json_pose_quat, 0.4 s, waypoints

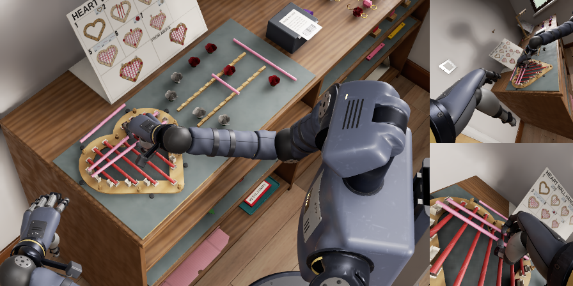R 579 -318 38, 21 -16 -96, 77 -57 27, 6, tips 18 32 106, 18 62 108, 6 44 74, -10 40 66, -21 39 60. L 660 70 248, -3 -40 -91, -5 91 -40, 96, tips 15 12 123, 21 -106 124, 4 -106 125, -13 -107 122, -28 -104 102. Camera 296 711 1621, 3 -56 -83, -99 -14 5
{"right": {"position": [0.579, -0.318, 0.038], "rotation": [0.122, 0.885, 0.445, 0.059], "gripper": 0.006, "thumb": [0.018, 0.032, 0.106], "index": [0.018, 0.062, 0.108], "middle": [0.006, 0.044, 0.074], "ring": [-0.010, 0.040, 0.066], "little": [-0.021, 0.039, 0.060]}, "left": {"position": [0.660, 0.070, 0.248], "rotation": [0.017, 0.021, -0.978, 0.207], "gripper": 0.096, "thumb": [0.015, 0.012, 0.123], "index": [0.021, -0.106, 0.124], "middle": [0.004, -0.106, 0.125], "ring": [-0.013, -0.107, 0.122], "little": [-0.028, -0.104, 0.102]}}

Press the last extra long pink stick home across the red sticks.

{"right": {"position": [0.579, -0.321, 0.023], "rotation": [0.161, 0.883, 0.434, 0.078], "gripper": 0.005, "thumb": [0.017, 0.032, 0.107], "index": [0.018, 0.061, 0.107], "ring": [-0.010, 0.041, 0.065]}, "left": {"position": [0.660, 0.071, 0.247]}}
